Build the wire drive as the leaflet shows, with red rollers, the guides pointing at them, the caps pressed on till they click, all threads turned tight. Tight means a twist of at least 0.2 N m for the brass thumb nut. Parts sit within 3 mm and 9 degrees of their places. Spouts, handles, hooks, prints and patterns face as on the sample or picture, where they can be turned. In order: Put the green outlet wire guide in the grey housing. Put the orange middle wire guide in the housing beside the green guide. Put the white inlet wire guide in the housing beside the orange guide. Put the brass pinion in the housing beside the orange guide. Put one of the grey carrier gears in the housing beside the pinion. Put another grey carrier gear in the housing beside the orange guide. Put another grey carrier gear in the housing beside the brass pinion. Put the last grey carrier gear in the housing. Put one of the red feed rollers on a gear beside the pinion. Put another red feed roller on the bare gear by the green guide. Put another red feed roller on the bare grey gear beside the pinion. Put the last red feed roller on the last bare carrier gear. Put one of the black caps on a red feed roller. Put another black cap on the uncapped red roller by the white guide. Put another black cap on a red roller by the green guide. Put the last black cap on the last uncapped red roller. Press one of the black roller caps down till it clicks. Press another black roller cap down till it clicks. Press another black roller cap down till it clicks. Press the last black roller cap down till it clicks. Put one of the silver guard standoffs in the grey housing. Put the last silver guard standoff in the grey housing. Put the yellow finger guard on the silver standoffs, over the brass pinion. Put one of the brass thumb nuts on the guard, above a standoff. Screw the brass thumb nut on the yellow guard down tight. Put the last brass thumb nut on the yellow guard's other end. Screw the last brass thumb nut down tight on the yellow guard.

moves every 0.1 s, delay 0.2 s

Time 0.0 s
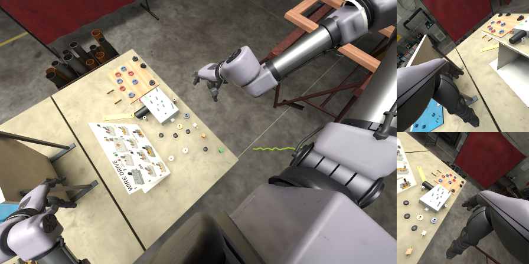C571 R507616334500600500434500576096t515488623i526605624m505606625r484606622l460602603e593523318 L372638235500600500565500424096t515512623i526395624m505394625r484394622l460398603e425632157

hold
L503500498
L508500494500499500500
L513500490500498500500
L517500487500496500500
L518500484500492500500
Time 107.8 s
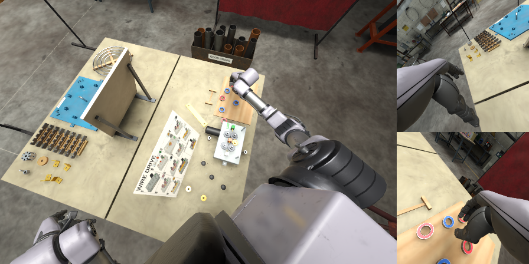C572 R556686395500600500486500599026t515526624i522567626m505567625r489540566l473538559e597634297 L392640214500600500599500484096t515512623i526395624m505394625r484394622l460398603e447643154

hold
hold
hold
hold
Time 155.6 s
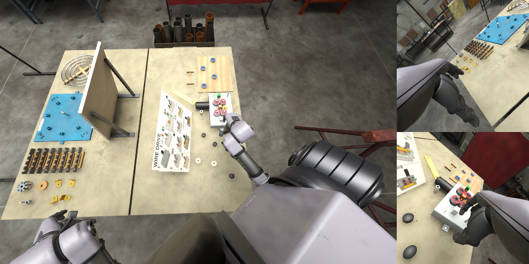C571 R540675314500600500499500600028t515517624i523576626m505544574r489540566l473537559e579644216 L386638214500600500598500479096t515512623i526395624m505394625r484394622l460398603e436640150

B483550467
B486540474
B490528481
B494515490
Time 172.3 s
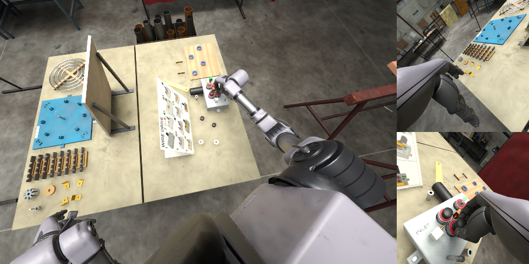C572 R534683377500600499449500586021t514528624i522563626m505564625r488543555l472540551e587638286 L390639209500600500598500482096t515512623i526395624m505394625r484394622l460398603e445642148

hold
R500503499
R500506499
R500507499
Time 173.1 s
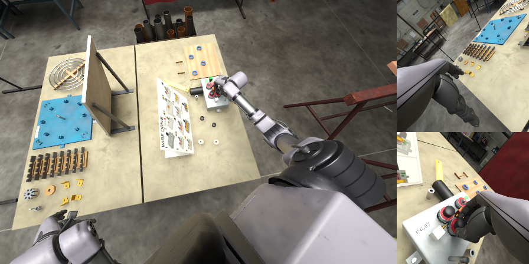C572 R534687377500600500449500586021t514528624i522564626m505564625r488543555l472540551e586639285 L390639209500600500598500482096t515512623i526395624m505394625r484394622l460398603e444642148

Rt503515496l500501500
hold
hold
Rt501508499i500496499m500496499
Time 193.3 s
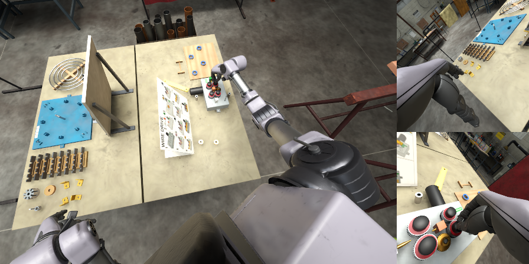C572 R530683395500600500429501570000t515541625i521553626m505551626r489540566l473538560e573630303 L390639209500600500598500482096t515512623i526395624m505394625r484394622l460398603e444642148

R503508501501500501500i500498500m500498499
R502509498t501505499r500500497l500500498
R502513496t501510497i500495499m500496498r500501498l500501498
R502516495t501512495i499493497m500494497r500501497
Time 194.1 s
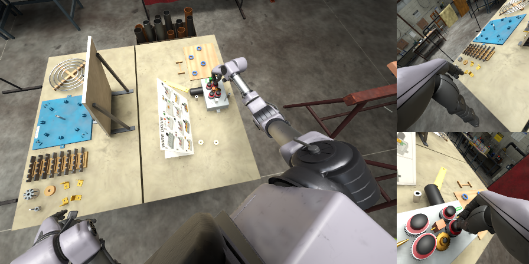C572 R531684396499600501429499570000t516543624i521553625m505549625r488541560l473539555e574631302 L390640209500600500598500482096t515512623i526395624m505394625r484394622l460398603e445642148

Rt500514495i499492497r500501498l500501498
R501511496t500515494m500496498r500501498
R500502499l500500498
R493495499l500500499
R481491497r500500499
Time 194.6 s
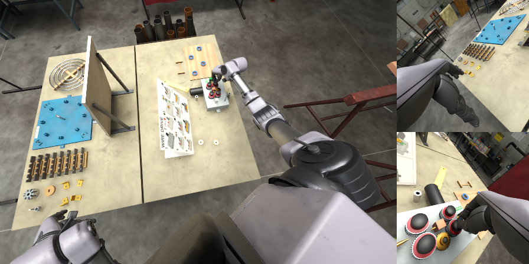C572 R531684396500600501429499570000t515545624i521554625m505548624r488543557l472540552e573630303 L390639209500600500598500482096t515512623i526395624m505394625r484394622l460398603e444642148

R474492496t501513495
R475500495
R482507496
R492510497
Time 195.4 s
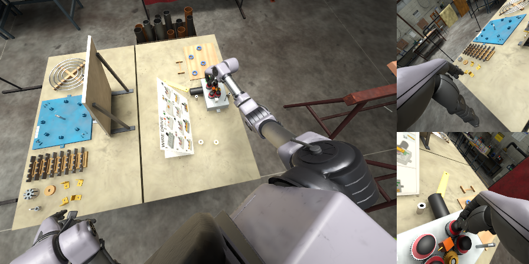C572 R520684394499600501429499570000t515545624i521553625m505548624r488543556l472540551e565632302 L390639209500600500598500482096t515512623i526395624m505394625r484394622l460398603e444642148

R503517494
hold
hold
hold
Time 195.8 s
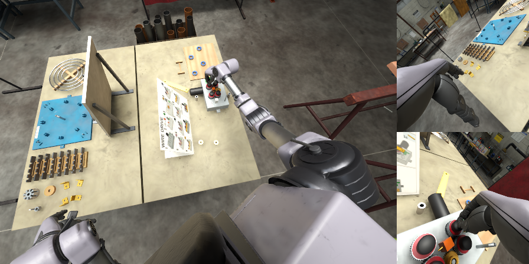C572 R520684394499600501429498570000t516545624i521553625m505548624r488543556l472540551e566633301 L390640209500600500598500482096t515512623i526395624m505394625r484394622l460398603e445642148

R501507497
R501499498
R502493488
R505490476
R508494465
R509499461
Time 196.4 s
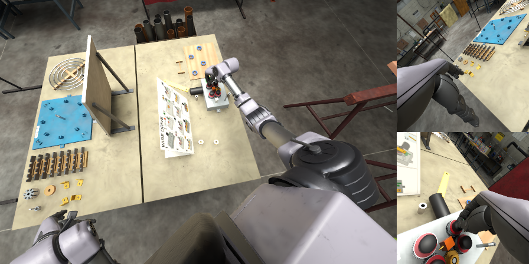C572 R521682391500600501429499570000t515545624i521554625m505548624r488543556l472540551e570634298 L390639209500600500598500482096t515512623i526395624m505394625r484394622l460398603e444642148

R506504468
R504507479
R502508490
R501509496t501510497i499494498m500497499r500501499l500501499
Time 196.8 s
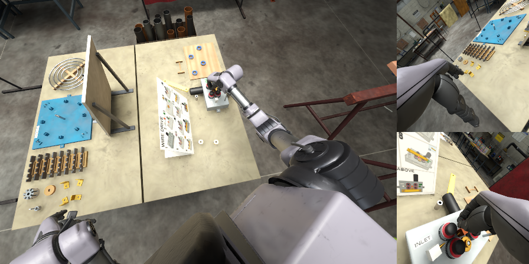C572 R524682377500600501429499570000t515545624i521554625m505548624r488543556l472540551e581639289 L390639209500600500598500482096t515512623i526395624m505394625r484394622l460398603e444642148

R501510498t500502499i500498499m500501500
R501511497t500505498i500497499m500499500r500499502l500499502
R502515496t501510496i500494498m500497498r500498504
R502517495t501514495i499492497m500494497r500499502l500499501
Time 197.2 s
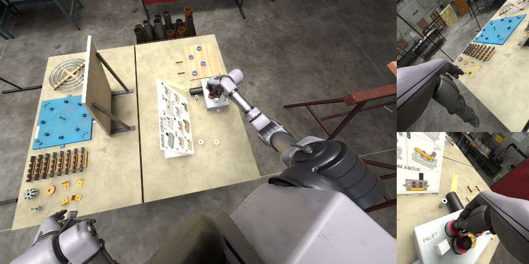C572 R524684375499600501429499570000t516544624i521554625m505549624r488544555l472541550e581639287 L390639209500600500598500482096t515512623i526395624m505394625r484394622l460398603e444642148

Rr500500499
Rm500496498r500501498l500501499
R502517495t501513495
Rt501512495i499493497
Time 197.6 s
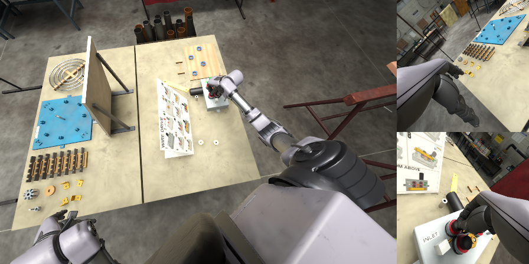C572 R524684375499600502428498570000t516544624i521553625m505547624r488542557l472539552e581640287 L390640209500600500598500482096t515512623i526395624m505394625r484394622l460398603e445642148

R502515495
R501507498t501513495i499492497
R502498500t501514495
R512492503
R523490506l500500499
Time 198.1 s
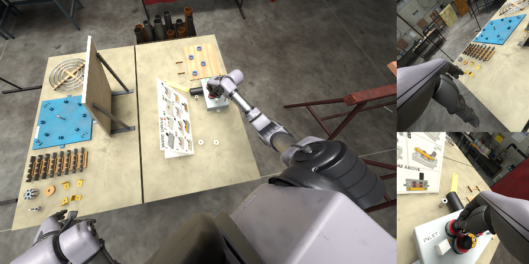C572 R524684375499600500429499570000t516545624i521554625m505548624r488543556l472540552e582639288 L390639209500600500598500482096t515512623i526395624m505394625r484394622l460398603e444642148

R527496507t501512495
R522504504i499492497
R511509501
R504510500l500500501
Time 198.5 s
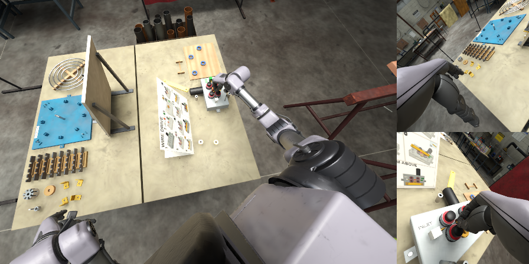C572 R534682377500600500429499570000t516545624i521554626m505548624r488543556l472540551e591635290 L390639209500600500598500482096t515512623i526395624m505394625r484394622l460398603e444642148

R501510498
R501511496t501511496m500497499r500500499l500500499
R502514495t501513495i499492497m500496498l500500499
R502517494
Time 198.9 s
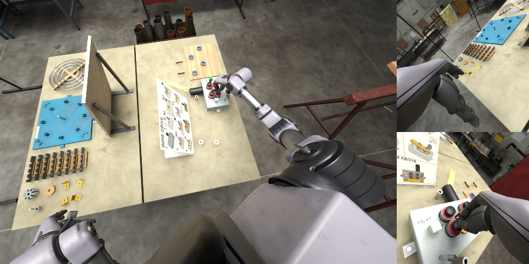C572 R534684377499600501428498570000t516545624i521554625m505548624r488543556l472540551e591635289 L390639209500600500598500482096t515512623i526395624m505394625r484394622l460398603e444642148

Rt501512495
Rr500500501
Rt501513495l500500501
hold
R502515495t501513495
R501508497t500505498i500498499m500503500r500499502l500499502
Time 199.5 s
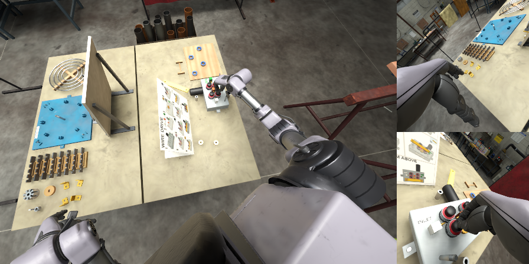C572 R534684377499600502428498570000t516545624i521553625m505548624r488543556l472540551e592635288 L390640209500600500598500482096t515512623i526395624m505394625r484394622l460398603e445642148

R501499499t500490500i501510500m500514501r500499505l500499504
R499491500499499499500t499479501i502516500m500520501r500497507l501497506
R494484501500497500500t499479501i501515500m500516501r500498507l501498506
R482484502500493500500m500510500r500499505
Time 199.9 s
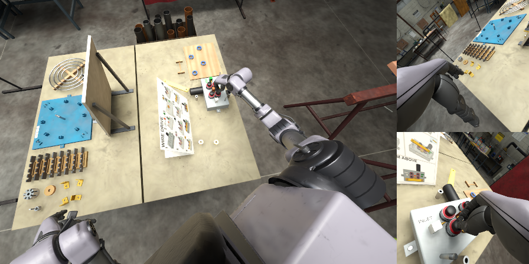C572 R535683377500600500428500570010t515536624i522562625m505560625r489541561l473538555e592634290 L390639209500600500598500482096t515512623i526395624m505394625r484394622l460398603e444642148

R469491501500489500500t500495500m500505500
R458500501500486500500
R453507502500485500500
R452514502500486500500
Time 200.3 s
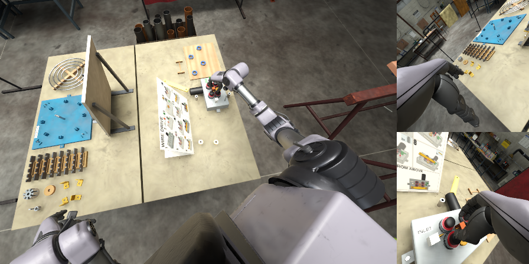C572 R523679378500600500419499559033t515523624i523570625m505571625r489540566l473537559e582636293 L390639209500600500598500482096t515512623i526395624m505394625r484394622l460398603e444642148

R455518502500487500500
R462522501500488500500
R470523501501489500500
R481521501501492500500
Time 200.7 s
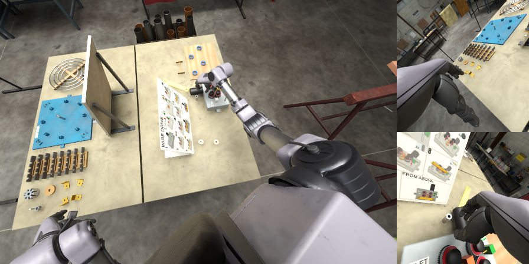C572 R505686379499600500409500542033t515523625i523571625m505571625r489540566l473537559e560636297 L390639209500600500598500482096t515512623i526395624m505394625r484394622l460398603e445642148

R490516500500495500500
R496509500
hold
R501501500
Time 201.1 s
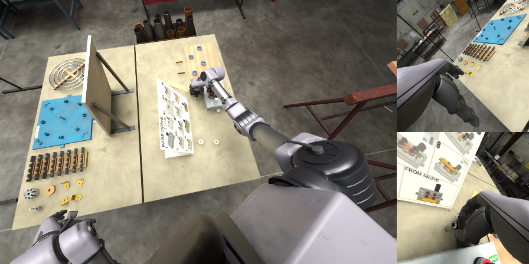C572 R499693379499600500406499534033t515523625i523571625m505571625r489540566l473537559e553634299 L390639209500600500598500482096t515512623i526395624m505394625r484394622l460398603e444642148

hold
hold
hold
R499507497500492499500
R497513494500485499500
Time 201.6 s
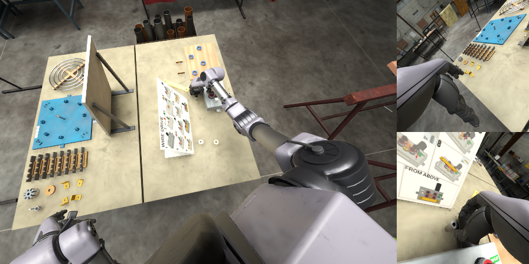C572 R499693379499600500406499534033t515523625i523571625m505571625r489540566l473537559e553634299 L390639209500600500598500482096t515512623i526395624m505394625r484394622l460398603e444642148

R497515495500488500500
R499515497
R500514499500499500500
R500511500
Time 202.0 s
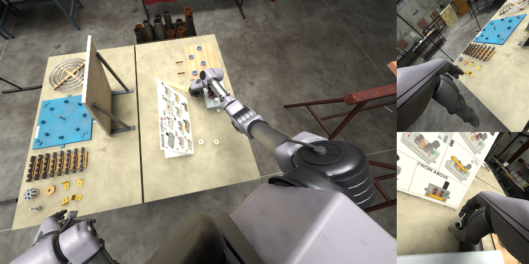C572 R498698377500600500402500520033t515523625i523571625m505571625r489540566l473537559e549631302 L390639209500600500598500482096t515512623i526395624m505394625r484394622l460398603e444642148

R500507501
R500506500
hold
hold
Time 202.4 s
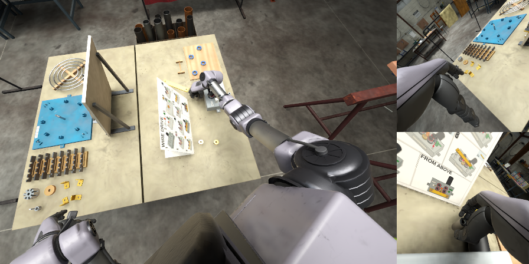C572 R499702377500600500402500519033t515523625i523571625m505571625r489540566l473537559e548630303 L390639209500600500598500482096t515512623i526395624m505394625r484394622l460398603e444642148

hold
hold
Rt500504500i500499500m500499500
Rt500507500i500495500m500495500
hold
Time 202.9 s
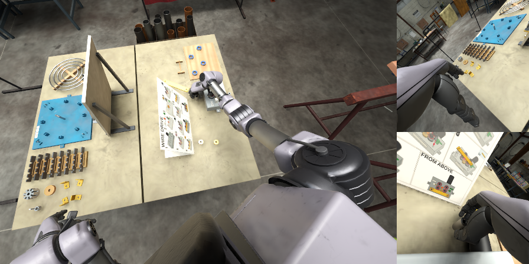C572 R498703377500600500402500520033t515523625i523571625m505571625r489540566l473537559e547629303 L390639209500600500598500482096t515512623i526395624m505394625r484394622l460398603e444642148

Rt500505500i500495500m500495500
Rt500504500i500495500m500495500
Rt500504500i500495500m500495500
Rt500505500i500495500m500495500
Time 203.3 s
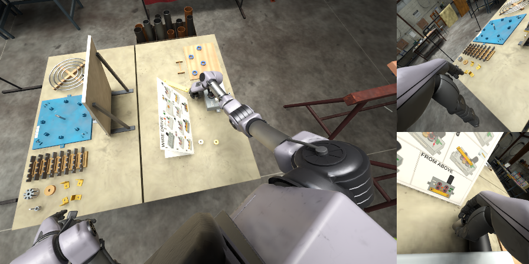C572 R498703377500600500402500520020t515530625i522565625m505565625r489540566l473537559e547629303 L390639209500600500598500482096t515512623i526395624m505394625r484394622l460398603e444642148

Rt500500499i500500499m500495500
Rt500502500i500499500m500499500
Rt501509498i500496499m500498499r500500499
Rt502516495i499492498m500496497r500500497l500500498
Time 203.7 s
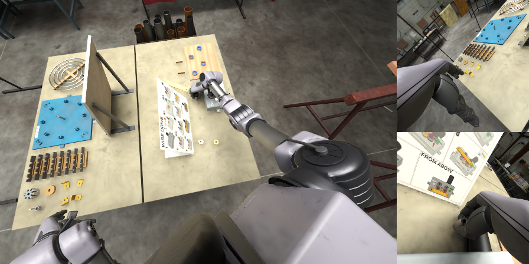C572 R498703377500600500402500520015t515531625i522562625m505560626r489540566l473537559e547630303 L390639209500600500598500482096t515512623i526395624m505394625r484394622l460398603e444642148

Rt502514496
R500499500m500494498r500500497l500500497
R501490500500501500500i499492498r500500497
R502479501500503500500t501513496l500500498
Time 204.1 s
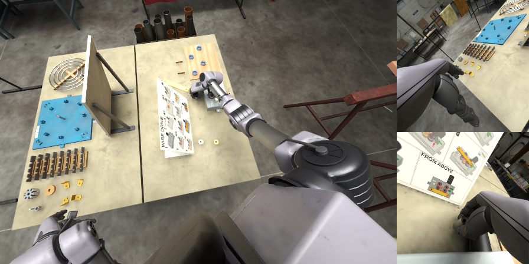C572 R498703377500600500402500520012t515534624i522562625m505561625r489540563l473537557e548630303 L390639209500600500598500482096t515512623i526395624m505394625r484394622l460398603e444642148

R507467506500507500500r500500497l500500498
R513460511500511500500i499491497m500494497l500500498
R521457519500514500500t502515495m500493497r500501497l500501498
R527460523500516500500t502517495i499490497m500492497l500501498
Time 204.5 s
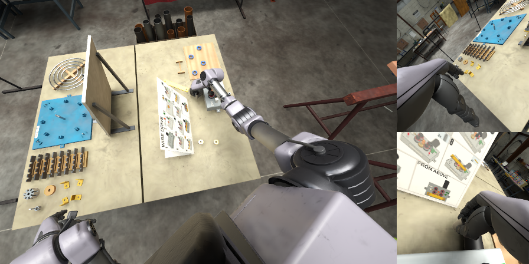C572 R500692379500600500404500527012t514534624i522561626m505561625r489540560l473537555e554633300 L390639209500600500598500482096t515512623i526395624m505394625r484394622l460398603e444642148

R532465528500517500500t503518494r500501498l500501498
R536470530500518500500m500492496r500501498
R537474532500519500500r500501499l500501499
R537478533500520500500r500501499
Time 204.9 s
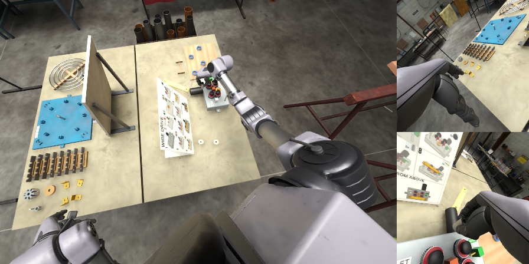C572 R512677389500600500413500549012t514534624i522561626m505560625r488541557l473538552e564630304 L390639209500600500598500482096t515512623i526395624m505394625r484394622l460398603e444642148

R537484532500520500500
R536489531500519500500
R532496527500518500500
R526502522500516500500
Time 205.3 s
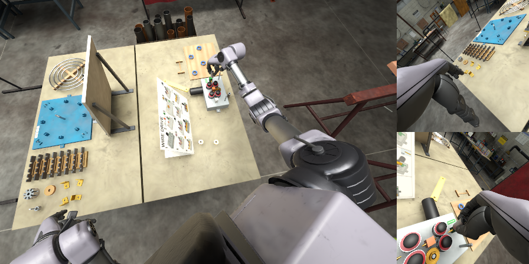C572 R528668402500600500430500572012t515534625i522561626m505560625r488543556l472539551e570624310 L390639209500600500598500482096t515512623i526395624m505394625r484394622l460398603e444642148

R516508514500513499500
R509510507501509499500
R503508502
R501504500
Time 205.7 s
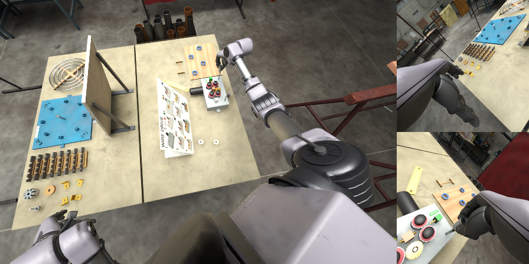C572 R538669410500600499447501585012t515534625i522561626m505560625r488543556l472539551e569622312 L390639209500600500598500482096t515512623i526395624m505394625r484394622l460398603e444642148

hold
hold
R499503499
R500505498
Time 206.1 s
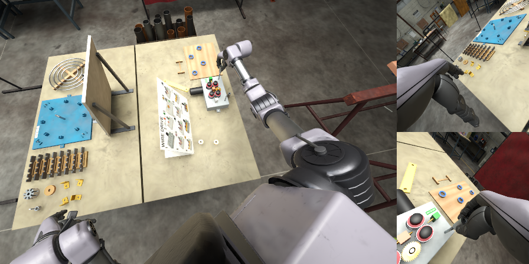C572 R538671411500600500449500586012t515534625i522561626m505560625r488543556l472539551e569622311 L390639209500600500598500482096t515512623i526395624m505394625r484394622l460398603e444642148

R500507498
R500506499
R500506500
R500505501
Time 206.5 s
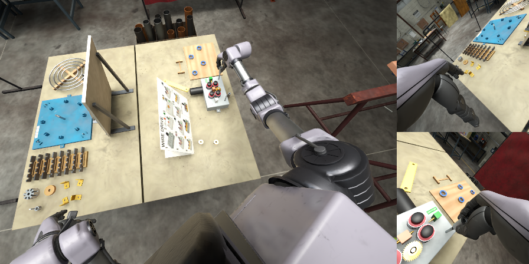C572 R538673410500600500449500586012t515534625i522561626m505560625r488543556l472539551e569623311 L390639209500600500598500482096t515512623i526395624m505394625r484394622l460398603e444642148

hold
hold
R500500500t502517494i499489496m500493497l500501499
hold
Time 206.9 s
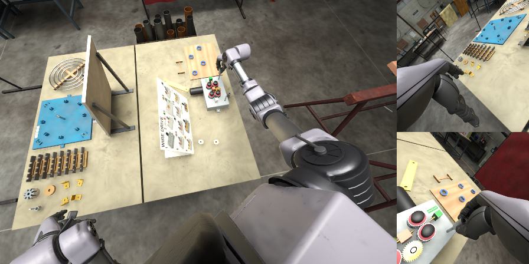C572 R538675410500600500449500586012t515534625i522561626m505560625r488543556l472539551e568623311 L390639209500600500598500482096t515512623i526395624m505394625r484394622l460398603e444642148

R500501500
R500507500
R500514500
R500520500
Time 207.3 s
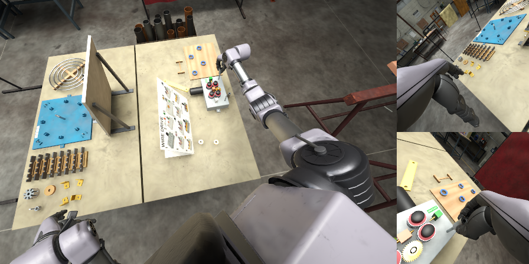C572 R538675410500600500449500586012t514534624i522561625m505560625r488543556l472540550e568623311 L390639209500600500598500482096t515512623i526395624m505394625r484394622l460398603e444642148

R500523500
R499522500500501500500
R500520500
R500515500
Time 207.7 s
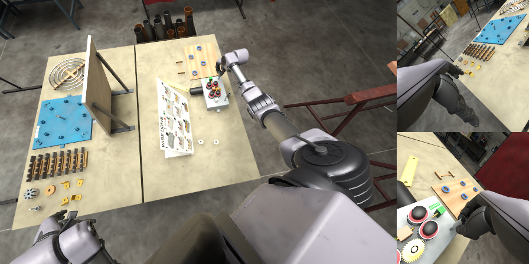C572 R538684410500600500449500586012t514534624i522561625m505560625r488543556l472540550e564622311 L390639209500600500598500482096t515512623i526395624m505394625r484394622l460398603e444642148

R499511500
hold
hold
R500500500
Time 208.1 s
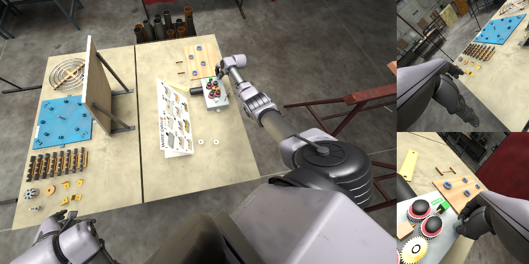C572 R538690410500600500449500586012t514534624i522560625m505560625r488543556l472540550e561621312 L390639209500600500598500482096t515512623i526395624m505394625r484394622l460398603e444642148

hold
Rt503514496i499493498m500495498
Rt501505499i500497499m500498499
Rt500499500i500501500m500501500
hold
Ri500501500m500501500
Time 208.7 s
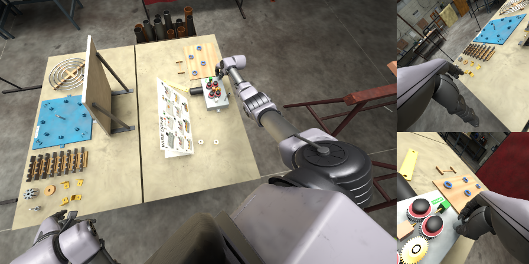C572 R538690410500600500449500586013t514533625i522561625m505561625r488543556l472540550e561621312 L390639209500600500598500482096t515512623i526395624m505394625r484394622l460398603e444642148

Rt500500499i500501500
Rt500497500i500503500m500503500
Rt500494500i500505500m500506500r500499503l500499503
Rt501495500i500504500r500498506l500499504
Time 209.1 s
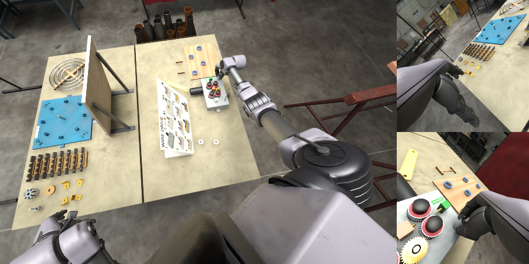C572 R538690410500600500449500586016t514531624i522563626m505562625r488543556l472540550e561621312 L390639209500600500598500482096t515512623i526395624m505394625r484394622l460398603e444642148

Rt501498500m500502500r500498508l500499504
R500498500l500499505
R500491500r500500504l500499504
R501482500l500499504
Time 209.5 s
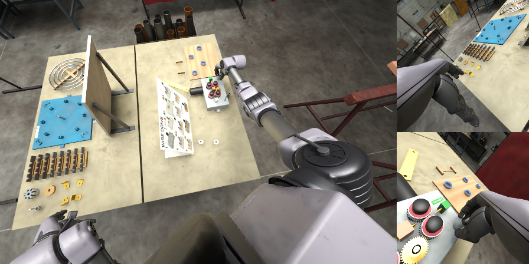C572 R538690410500600500449500586026t515526625i522567626m505567625r489540563l473539555e561621312 L390639209500600500598500482096t515512623i526395624m505394625r484394622l460398603e444642148

R503471497500502500500
R506463492500505501500r500500501
R515466481499510500500
R522475469499514500500
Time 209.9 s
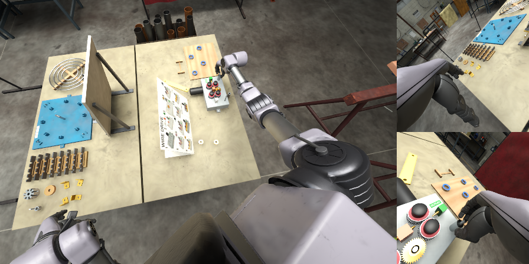C572 R539680409500600500451500587025t515527625i522567626m505567625r489540565l473538559e569625309 L390639209500600500598500482096t515512623i526395624m505394625r484394622l460398603e444642148

R526493462500515500500
R528508459500516501500
R527522462499515501500
R524530468499513500500
